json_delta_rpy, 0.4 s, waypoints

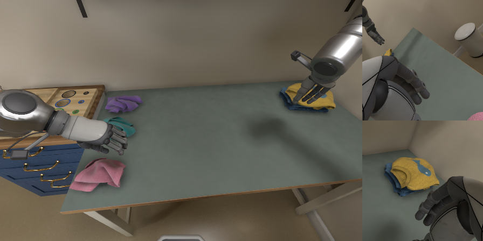R 598 -452 983, 13 7 -99, 47 -88 0, 31, tips 15 27 135, 25 74 136, 7 74 135, -11 75 132. L 398 218 932, 17 -15 -97, 0 99 -15, 35, tips 14 -25 134, 25 -76 136, 6 -76 136, -11 -77 132. Base. Head 0 46. Camera 134 2 1342, 69 0 -72, 0 -100 0

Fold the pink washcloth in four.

{"right": {"position": {"x": -0.2, "y": 0.3, "z": 0.3}, "rotation": {"roll": 0.1, "pitch": 0.0, "yaw": 0.0}, "thumb": {"thumb_x": -0.3, "thumb_y": 0.6, "thumb_z": 0.0}}, "left": {"position": {"x": -0.2, "y": 0.3, "z": 0.0}, "rotation": {"roll": 0.1, "pitch": 0.0, "yaw": 0.0}, "thumb": {"thumb_x": 0.4, "thumb_y": -0.6, "thumb_z": 0.1}, "index": {"index_x": 0.0, "index_y": -0.1, "index_z": 0.0}, "middle": {"middle_x": 0.0, "middle_y": 0.8, "middle_z": -0.1}, "ring": {"ring_x": -0.5, "ring_y": 0.4, "ring_z": 0.0}}, "base": {"forward": -34.1, "left": 58.5, "turn_left": -0.1}}
